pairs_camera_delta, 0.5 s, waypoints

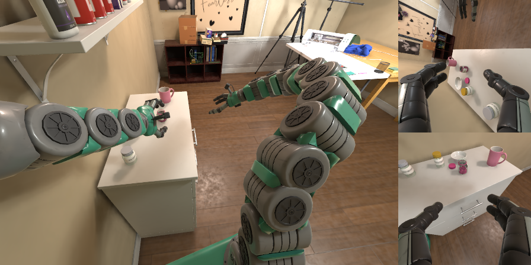R 80 -138 872, -77 23 60, 33 -67 67, 83, tips 0 -50 146, 12 50 147, -12 50 147. L -139 -57 609, 20 -20 96, 21 96 16, 69, tips 0 45 146, 12 -41 147, -12 -41 147. Camera 677, 0 -73 -68

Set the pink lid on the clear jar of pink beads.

R: position x=-69 y=+3 z=+45 rotation rx=+0.2 ry=-4.6 rz=-1.9 grip=+9 thumb thumb_x=+0 thumb_y=-5 thumb_z=-1 index index_x=+0 index_y=+5 index_z=+0 middle middle_x=+0 middle_y=+5 middle_z=+0 | L: position x=+8 y=-15 z=+107 rotation rx=+5.9 ry=-13.3 rz=+31.6 grip=+5 thumb thumb_x=+0 thumb_y=+1 thumb_z=+0 index index_x=+0 index_y=-4 index_z=+0 middle middle_x=+0 middle_y=-4 middle_z=+0
